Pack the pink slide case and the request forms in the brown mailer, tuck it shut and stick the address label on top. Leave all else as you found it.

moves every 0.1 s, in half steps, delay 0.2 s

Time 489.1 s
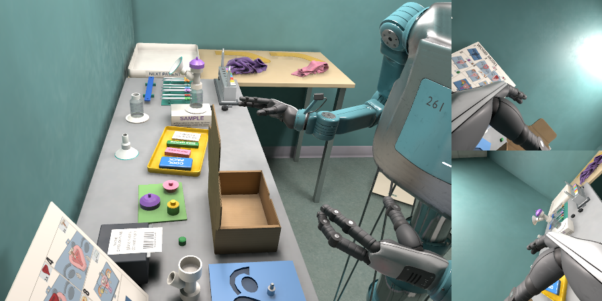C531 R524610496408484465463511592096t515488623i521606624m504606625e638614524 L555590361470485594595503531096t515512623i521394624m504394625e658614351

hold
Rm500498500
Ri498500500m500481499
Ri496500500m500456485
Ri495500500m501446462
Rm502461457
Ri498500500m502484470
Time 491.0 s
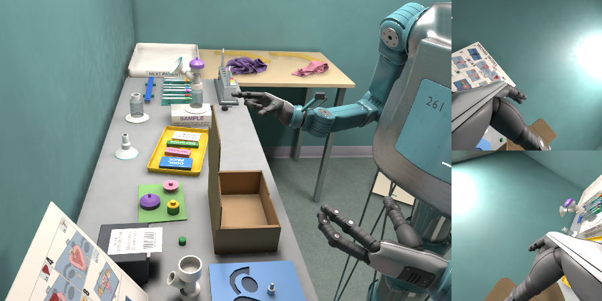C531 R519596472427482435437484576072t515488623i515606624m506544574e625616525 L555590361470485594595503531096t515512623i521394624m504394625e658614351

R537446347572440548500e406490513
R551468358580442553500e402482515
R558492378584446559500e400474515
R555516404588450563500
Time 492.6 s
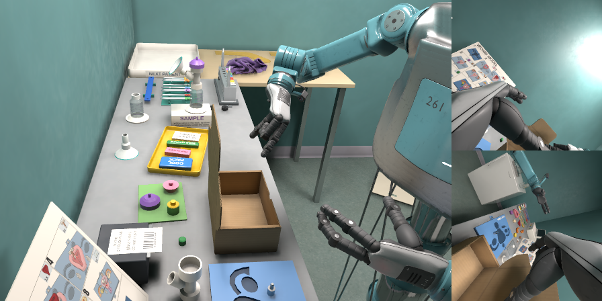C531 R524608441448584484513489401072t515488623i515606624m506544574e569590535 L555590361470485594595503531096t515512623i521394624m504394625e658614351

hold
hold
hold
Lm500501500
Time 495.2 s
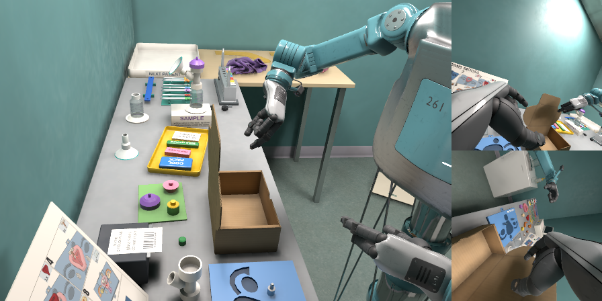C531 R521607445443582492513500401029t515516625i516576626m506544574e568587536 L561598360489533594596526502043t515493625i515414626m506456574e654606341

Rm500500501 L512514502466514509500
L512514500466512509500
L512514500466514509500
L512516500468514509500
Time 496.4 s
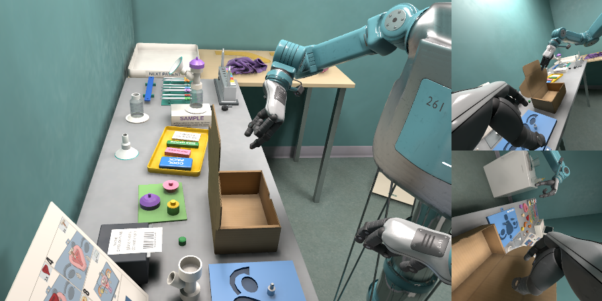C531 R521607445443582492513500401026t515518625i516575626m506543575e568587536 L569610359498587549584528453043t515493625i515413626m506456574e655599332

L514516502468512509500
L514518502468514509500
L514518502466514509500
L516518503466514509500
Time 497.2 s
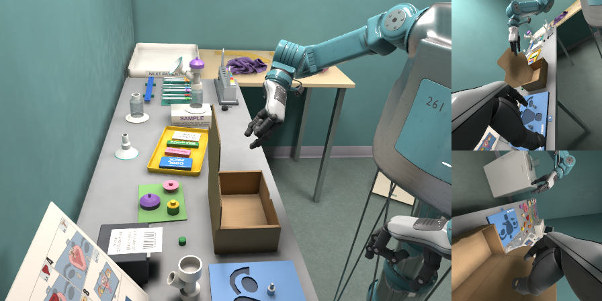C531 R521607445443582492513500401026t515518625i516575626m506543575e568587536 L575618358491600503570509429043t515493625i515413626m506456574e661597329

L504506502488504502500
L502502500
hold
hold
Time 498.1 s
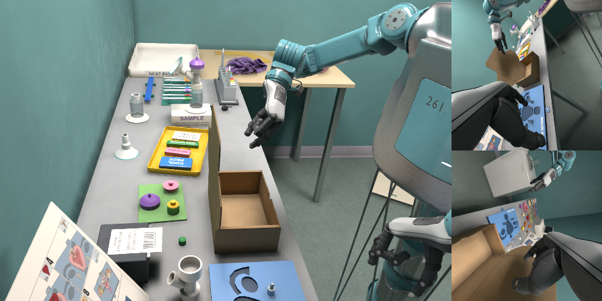C531 R521607447443582493512500401026t515518625i516575626m506543575e568587536 L576621358487599489565500424043t515493625i515413626m506456574e662596329

B501450450
B501443442
B501439437
B500438435
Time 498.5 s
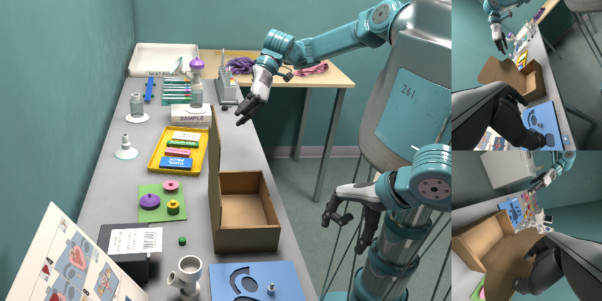C531 R514607480442582500499500400026t515518625i516575626m506543575e572587559 L558621385486599491554500416043t515493625i515413626m506456574e642597342

L500500502 B500440437
B500446443
B501454452
B501464463
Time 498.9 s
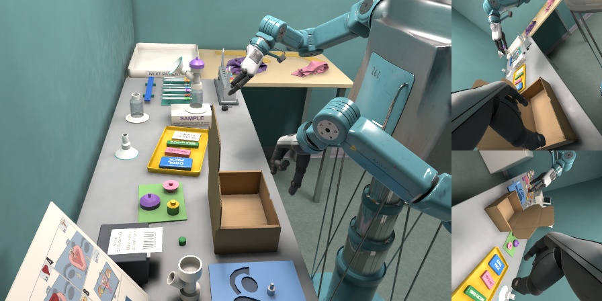C531 R512608530444582511480499402026t515518625i516575626m506543575e584587596 L537621429484599493537500407043t515493625i515413626m506456574e611597370

B501477476
B501490489
B503494492
B508486482
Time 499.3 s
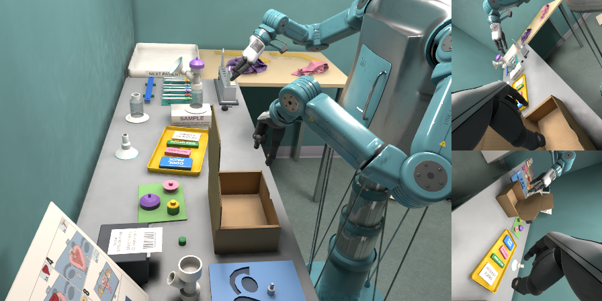C531 R515608556445582516471499404026t515518625i516575626m506543575e595587617 L530621453484599495528499404043t515493625i515413626m506456574e595597390

R498500502 B514473468
B519461455
B523452445
B526446438
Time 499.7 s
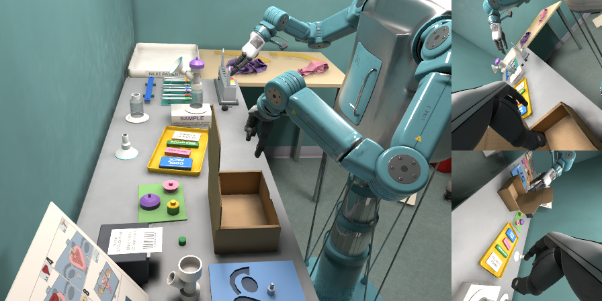C531 R515607570446582521464500407026t515518625i516575626m506543575e598587625 L522621466483599497521500402044t515493625i515413626m506456574e586597398

B526444435
B526445435
B524448439
B522454446
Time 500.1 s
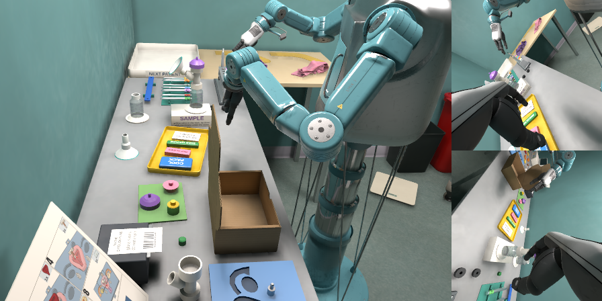C531 R519607615451582530447500415026t515518625i516575626m506543575e611587652 L507621512483599500502500400044t515493625i515413626m506456574e558597431

B518463456
B513474468
B507485482
hold
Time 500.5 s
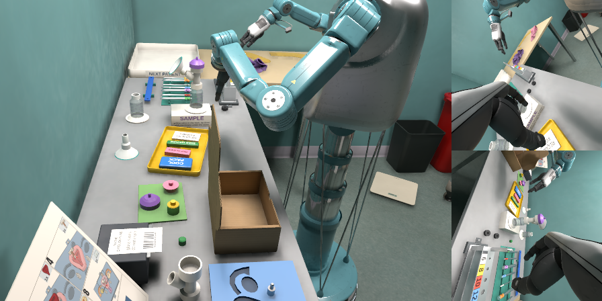C531 R529608651456582537435499424026t515518625i516575626m506543575e627587674 L501621550483599502487499401043t515493625i515413626m506456574e537597464

hold
hold
hold
hold
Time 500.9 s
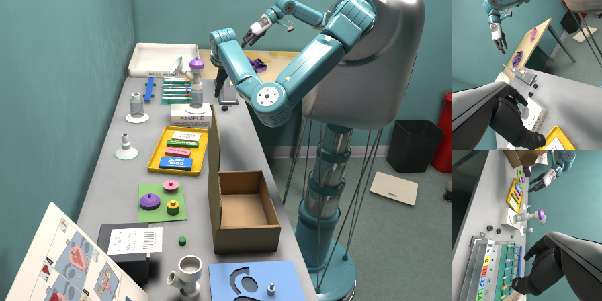C531 R531607654457582538433500425026t515518625i516575626m506543575e631587677 L501621554483599502485500401044t515493625i515413626m506456574e534597471

hold
hold
L486510498i500501500
L470520499t500499500
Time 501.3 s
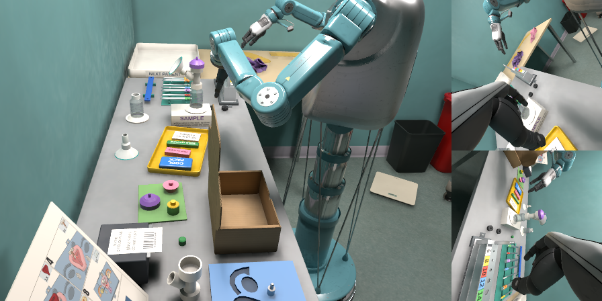C531 R531607654457582538433500425026t515518625i516575626m506543575e630587677 L501621554483599502485500401044t515493625i515413626m506456574e535597471

L448536500t500490500i500511500m500500498
L428548498t500498500i500502500m500500501
L418558497t500492499i500509499m500500499
L418562497t500503499i500496499m500500501
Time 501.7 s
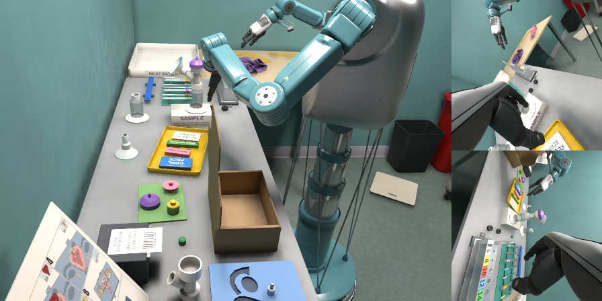C531 R531607654457582538433500425026t515518625i516575626m506543575e630587677 L493627554483599502485500401036t515488625i515419626m506456573e534597472

L432568498
L450570498t500505500i500494500
L474562499
L490544500
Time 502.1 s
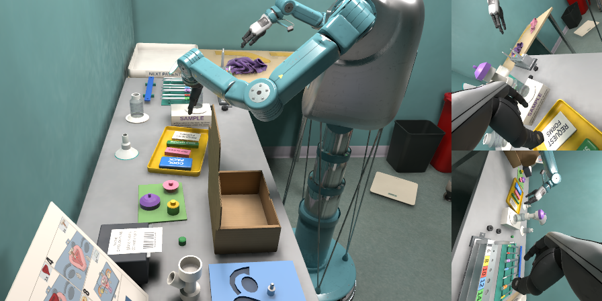C531 R531607654457582538433500425026t515518625i516575626m506543575e630587677 L478640553484599503485500401038t515490624i515417625m506456574e531597480

L498524500
hold
hold
hold
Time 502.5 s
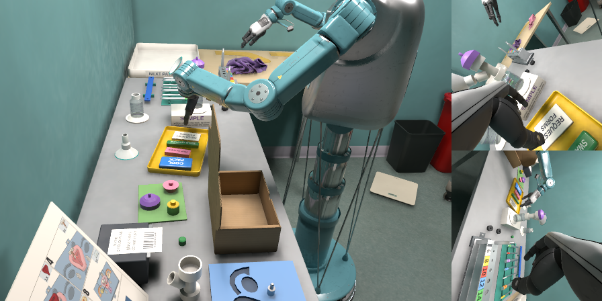C531 R531607654457582538433500425026t515518625i516575626m506543575e630587677 L475648553483599503485500401040t515491624i515415625m506456574e531599484

hold
L498510500500498500500t500499500i500501500
L496522498
L494540498
L494552498
L494556500500498500500
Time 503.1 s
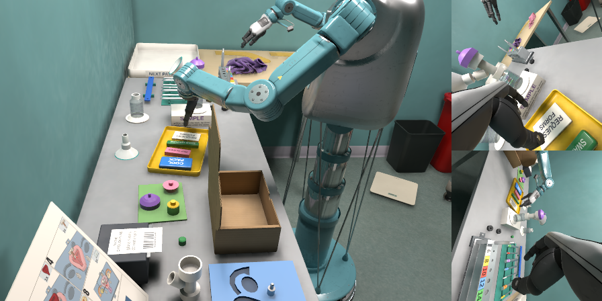C531 R531607654457582538433500425026t515518625i516575626m506543575e630587677 L474651553483598503486500401039t515491624i515416625m506456574e532600485

L496552500
L498544500
L500534500
L500522502
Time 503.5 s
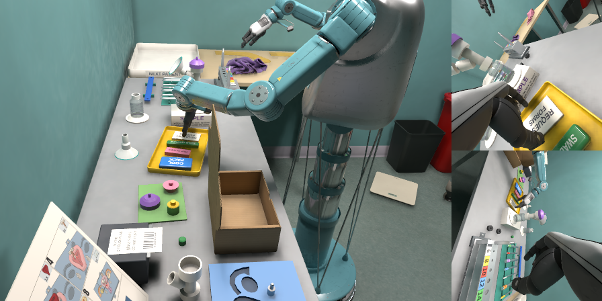C531 R531607654457582538433500425026t515518625i516575626m506543575e630587677 L473661553483599502487500401039t515490624i515416625m506456574e532602489

L500512500
L500506500
hold
Li500498500
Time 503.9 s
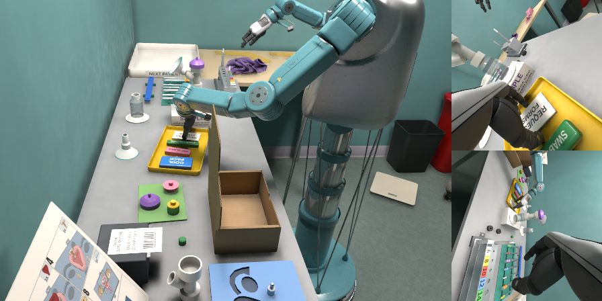C531 R531607654457582538433500425026t515518625i516575626m506543575e630587677 L473666553483598503487501401039t515490624i515417625m506456574e533603491

hold
Lt500497500i500503500
Lt500495500i500505500
hold
Li500505500
Lt501500500i500501500
Lt500496500i500504500m500500499
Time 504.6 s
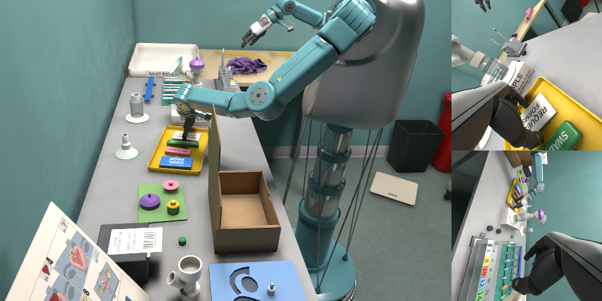C531 R531607654457582538433500425026t515518625i516575626m506543575e630587677 L473666553483598503487501401036t515489624i515420625m506456574e533603491

Lt501494500i501506500m500500497
hold
Lt501493500i501506500m500500497
Li501507500m500500497
hold
Lm500500497
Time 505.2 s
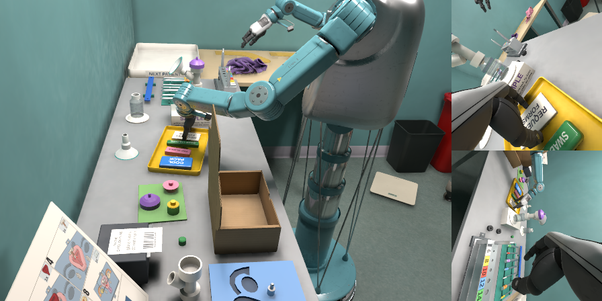C531 R531607654457582538433500425026t515518625i516575626m506543575e630587677 L473666553483598503487501401034t515488624i515420625m506456571e533603491

L500500496
L500490496m500500497
L500470498
L502450500
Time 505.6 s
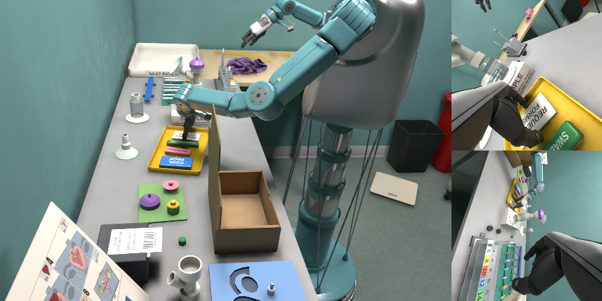C531 R531607654457582538433500425026t515518625i516575626m506543575e630587677 L473666553483598503487501401034t515487625i515421626m506456568e533603490

L506432498500502500500
L514420496
L526416493500506500500
L540420489500510500500
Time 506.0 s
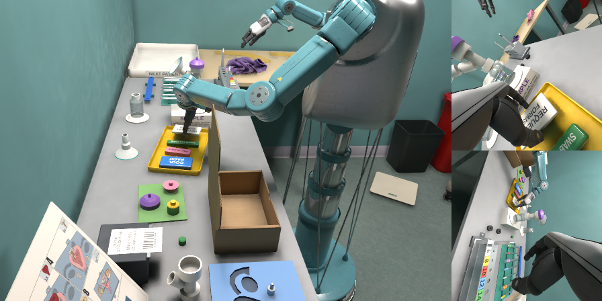C531 R531607654457582538433500425026t515518625i516575626m506543575e630587677 L474657553483598502487500401034t515488625i516421626m506456566e532601486

L554428484500514500500
L565436482500514498500
L571446478502516498500
L575452477502518498500
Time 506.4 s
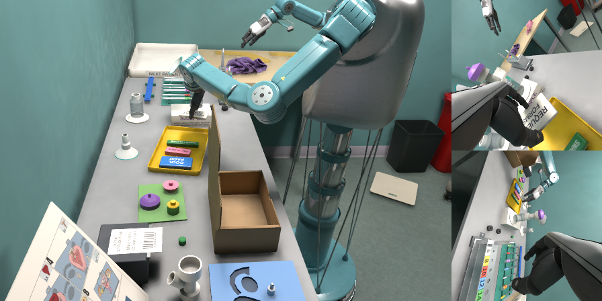C531 R531607654457582538433500425026t515518625i516575626m506543575e630587677 L482640551482598503480500402034t515488625i516421626m506456566e533598477

L577452477500520498500
L575448477500518498500
L573450478500518498500
L569454480500518498500
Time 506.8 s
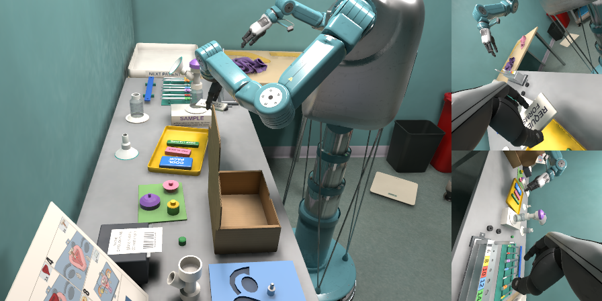C531 R531607654457582538433500425026t515518625i516575626m506543575e630587677 L498628546483598506468500405034t515488625i516421626m506456566e536595466

L554466484500514498500
L536478491500508498500
L518490495
hold
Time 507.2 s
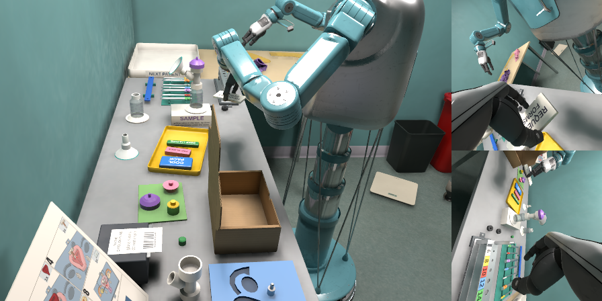C531 R531607654457582538433500425026t515518625i516575626m506543575e630587677 L512619542484598508457500410034t515488625i516421626m506456566e539591459

hold
hold
B499503502
B497510509
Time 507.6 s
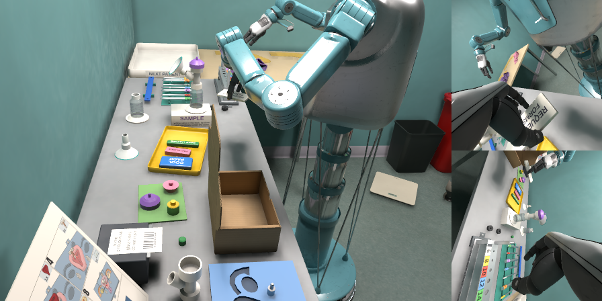C531 R531607654457582538433500425026t515518625i516575626m506543575e630587677 L514618541485599508456500410034t515488625i516421626m506456566e539590457

B493519519
B490530530
L500500494 B486539539
B483547546
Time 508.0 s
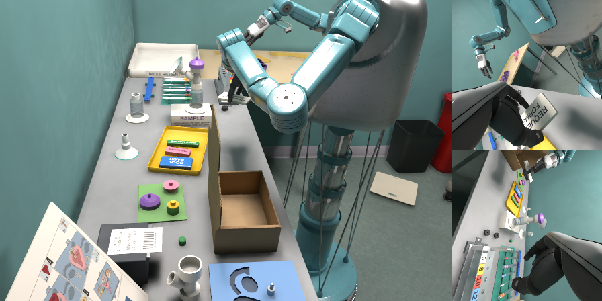C531 R527608645455582536436499423026t515518625i516575626m506543575e627587673 L514617532485599507459500409034t515488625i516421626m506456566e541590451

B480553552
B479558557
B477561560
B476562562
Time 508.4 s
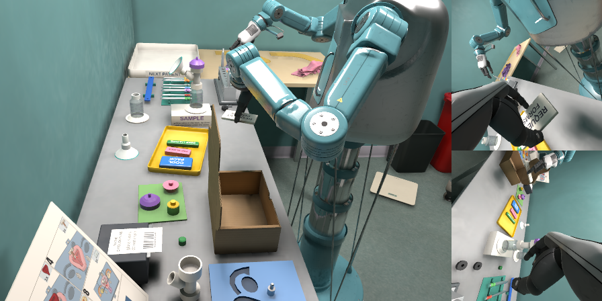C531 R514607609451582529448500414026t515518625i516575626m506543575e610587653 L518617495484599505473500404034t515488625i516421626m506456566e556590421

B476562562
B477560559
B479556555
B481550551
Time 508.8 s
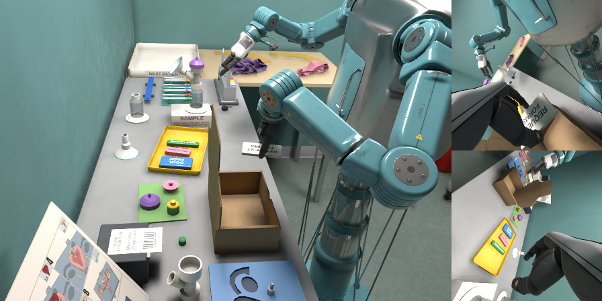C531 R506607560446582520465500406026t515518625i516575626m506543575e592587622 L531617448483599502492501400034t515488625i516421626m506456566e582590384

B484544545
B487536536
B491527527
B494518517
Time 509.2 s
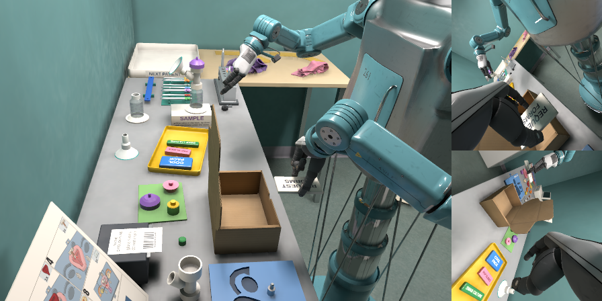C531 R506607521444582512479500402026t515518625i516575626m506543575e581587593 L548617415483599500506501400034t515488625i516421626m506456566e608590357

B498508508
hold
hold
hold
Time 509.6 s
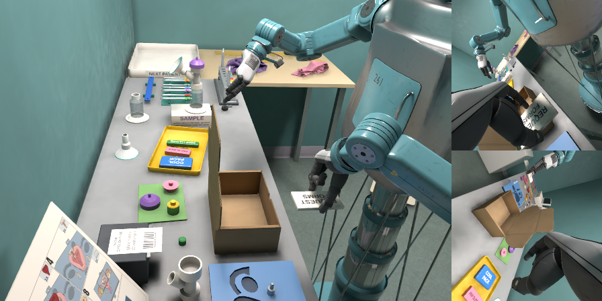C531 R507607509443582509484500401026t515518625i516575626m506543575e579587582 L554617405483599499511501401034t515488625i516421626m506456566e619590348

hold
hold
hold
hold
